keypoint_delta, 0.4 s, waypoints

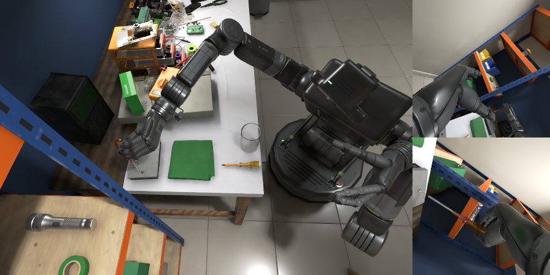R -275 570 311, -94 16 -30, 31 8 -95, 15, tips 16 32 124, 20 61 126, 4 61 125, -13 60 121, -28 57 110. L 252 482 195, -98 -5 22, 22 -8 97, 96, tips 15 12 123, 21 -106 124, 4 -106 125, -13 -107 122, -28 -104 102. Camera 1530, -6 86 51, 100 7 0

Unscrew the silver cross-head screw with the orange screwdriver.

R505501479498504527483502553t501542478i499472487m500489495r501494498 L501500500
